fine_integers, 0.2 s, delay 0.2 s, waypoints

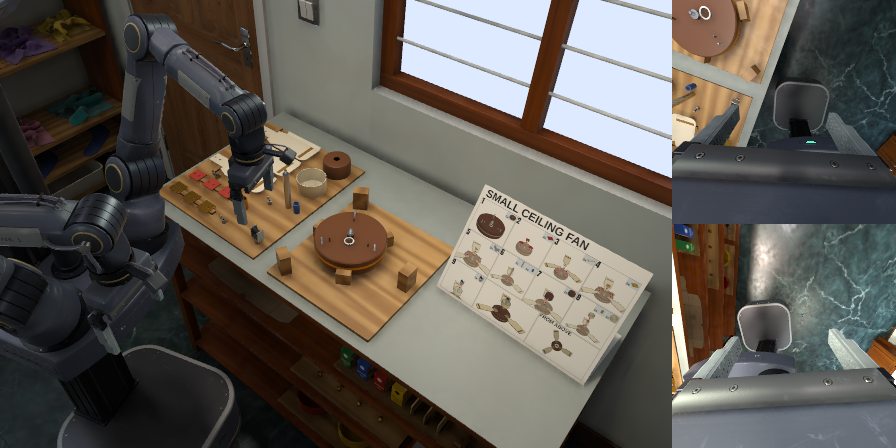R 395 -208 400, 0 0 -100, 0 -100 0, 110. L 408 181 350, 0 0 -100, 0 -100 0, 110. Base. Camera 948 -627 1201, -29 66 -69, 92 39 -1
39452,-20755,39979,-31407,24,16,11000,40799,18142,34984,-31410,3,44,11000,0,0,0

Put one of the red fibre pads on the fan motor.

39429,-20709,39992,-31412,22,8,11000,40878,21033,33926,-31414,2,14,7000,19,-14,0
